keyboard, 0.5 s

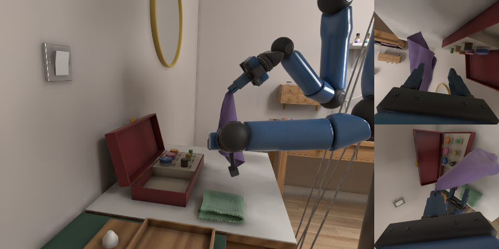R 163 57 872, -75 65 -11, 64 76 10, 2. L 118 240 794, -2 38 93, -100 0 -3, 60. Base. Camera 404, 1 21 98, 100 -3 0

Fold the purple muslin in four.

R> x2 L> a10 f11 w26 e8 x30
